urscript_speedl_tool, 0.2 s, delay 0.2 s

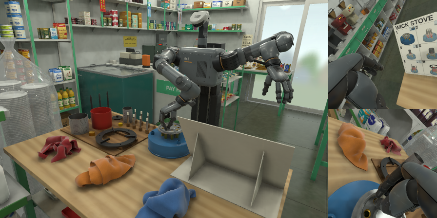R 25 439 986, -6 100 1, -100 -6 -4, 0, tips 17 39 123, 24 56 124, 6 53 124, -14 42 57. L 489 247 900, 0 100 0, -18 0 98, 96, tips 17 13 122, 29 -106 123, 6 -107 125, -18 -107 121. Camera 579, 1 33 94, 100 -2 0

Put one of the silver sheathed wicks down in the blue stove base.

speedl(in_tool([0.001, 0.000, 0.002, 0.00, 0.00, 0.00]), a=5) # right
rq_move(255) # right
set_thumb([-0.001, -0.011, 0.003]) # right
set_index([0.000, 0.007, 0.002]) # right
set_middle([0.000, 0.000, 0.000]) # right
set_ring([0.000, 0.000, 0.000]) # right
speedl(in_tool([0.000, 0.000, 0.000, 0.00, 0.00, 0.00]), a=5) # left
rq_move(0) # left
set_thumb([0.000, 0.000, 0.000]) # left
set_index([0.000, 0.000, 0.000]) # left
set_middle([0.000, 0.000, 0.000]) # left
set_ring([0.000, 0.000, 0.000]) # left
